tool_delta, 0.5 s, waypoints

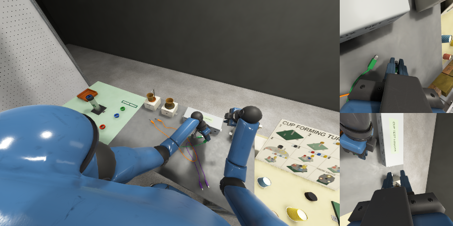R 349 562 405, 7 85 52, 23 -52 83, 23. L 272 754 371, 47 85 -22, 42 -44 -79, 12. Base. Camera 815, 0 78 63, 100 0 0

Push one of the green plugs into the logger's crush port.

R509452515500507562500 L507505498454518458488 B500500500
